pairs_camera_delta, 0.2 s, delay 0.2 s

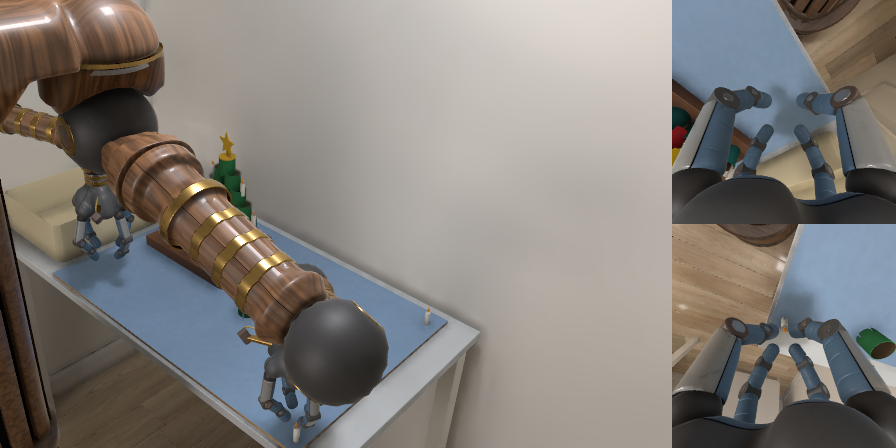R -72 349 1238, -7 86 51, 89 -18 42, 28, tips 0 -24 178, 24 0 179, 0 24 179, -24 0 179. L -559 56 1612, -6 86 50, -53 40 -75, 56, tips 0 38 179, 38 0 179, 0 -38 179, -37 0 178. Base. Camera 1021, 7 -86 -50

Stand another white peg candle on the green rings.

R: position x=-4 y=+26 z=+18 rotation rx=-0.1 ry=+0.8 rz=+0.5 thumb thumb_x=+0 thumb_y=+0 thumb_z=+0 index index_x=+0 index_y=+0 index_z=+0 middle middle_x=+0 middle_y=+0 middle_z=+0 ring ring_x=+0 ring_y=+0 ring_z=+0 | L: position x=+0 y=+0 z=+0 rotation rx=-0.1 ry=+0.0 rz=-0.1 grip=+1 thumb thumb_x=+0 thumb_y=+0 thumb_z=+0 index index_x=+0 index_y=+0 index_z=+0 middle middle_x=+0 middle_y=+0 middle_z=+0 ring ring_x=+0 ring_y=+0 ring_z=+0 | base forward=+0 left=+0 turn_left=+0.0
